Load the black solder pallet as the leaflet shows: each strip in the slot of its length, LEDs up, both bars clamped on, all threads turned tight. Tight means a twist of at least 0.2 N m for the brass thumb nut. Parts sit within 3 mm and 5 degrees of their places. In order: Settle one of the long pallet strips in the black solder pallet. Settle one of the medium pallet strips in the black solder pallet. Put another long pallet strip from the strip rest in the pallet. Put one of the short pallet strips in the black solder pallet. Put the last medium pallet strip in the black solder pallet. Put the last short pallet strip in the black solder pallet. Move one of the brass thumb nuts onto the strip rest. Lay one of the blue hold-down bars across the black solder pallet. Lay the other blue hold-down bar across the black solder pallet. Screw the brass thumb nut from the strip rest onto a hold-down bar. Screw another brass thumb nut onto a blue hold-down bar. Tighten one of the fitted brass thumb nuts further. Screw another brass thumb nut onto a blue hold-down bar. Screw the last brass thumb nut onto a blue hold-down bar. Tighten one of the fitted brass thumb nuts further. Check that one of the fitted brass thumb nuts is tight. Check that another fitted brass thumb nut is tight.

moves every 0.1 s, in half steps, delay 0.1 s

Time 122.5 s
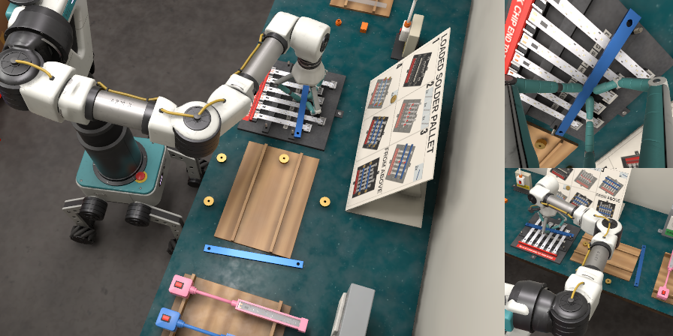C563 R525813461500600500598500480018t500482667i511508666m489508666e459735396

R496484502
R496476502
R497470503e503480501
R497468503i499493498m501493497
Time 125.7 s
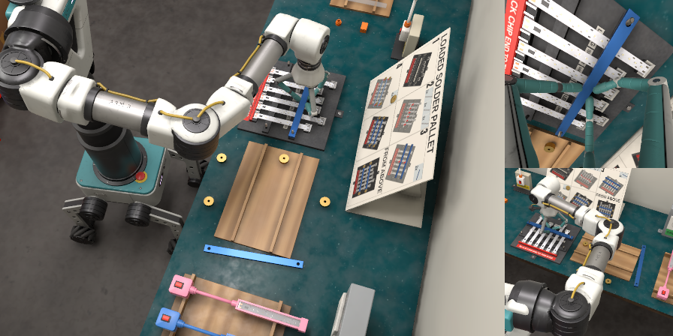C563 R525813460500600501595500468018t500481667i511508666m489508666e459735395

Rt500501500i499500500m501500500
Rt500499500i501500500m499500500
Rt500498500i502501500m498501500
Rt500498499i503501500m497501500
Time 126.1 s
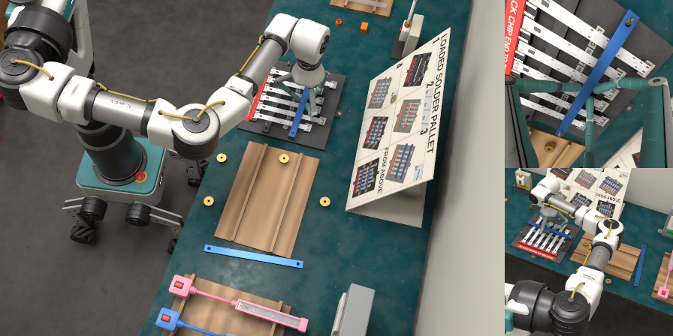C563 R525813460500600501595500468020t500480668i512509666m488509666e459735395

Rt500498499i503501500m497501500
Rt500496500i506503501m494503501
Rt500498501i505502501
Rt500500501m496501501
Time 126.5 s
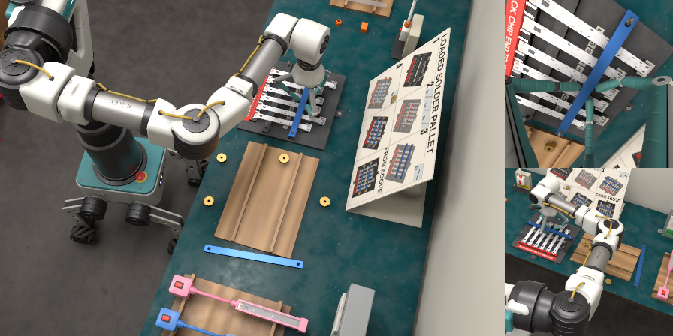C563 R525813460500600501595500468031t500476667i517511667m483511667e459735395

Ri502500500
hold
Rm499500501
Rm498500501
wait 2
R496480502t500498500i502501501m497502501
R496462495500502500500
R493452464500514500500t500499500i501501500m498501500
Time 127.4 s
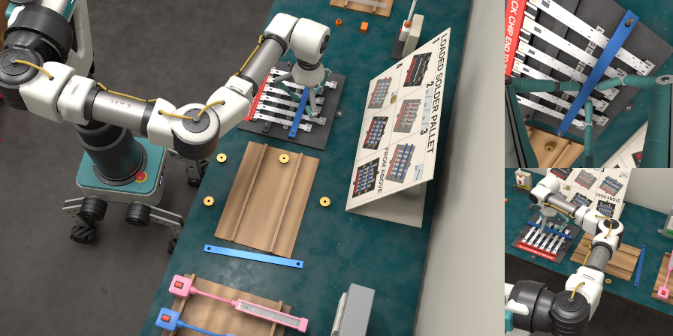C563 R525813460500600501595500468034t500477668i520511667m480511667e459735395

R490458424500528500500m500500499e482478436
R486472384500542500500e468484407
R481482356500552500500m501500500e456490390
R477492343498556501500e446498388
